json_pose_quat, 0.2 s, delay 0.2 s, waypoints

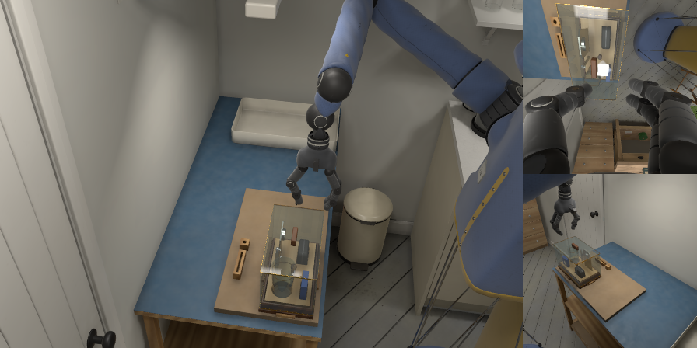R 602 -4 376, -3 20 -98, -100 -2 2, 60, tips 0 -42 176, 15 40 178, -15 40 178. Base. Camera 577 1145 1463, 12 -75 -66, -99 -17 2
{"arm": {"position": [0.602, -0.004, 0.376], "rotation": [0.063, -0.711, 0.696, 0.081], "gripper": 0.060, "thumb": [0.000, -0.042, 0.176], "index": [0.015, 0.040, 0.178], "middle": [-0.015, 0.040, 0.178]}, "base": [0.000, 0.000, 0.000]}

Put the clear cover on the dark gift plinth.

{"done": true}
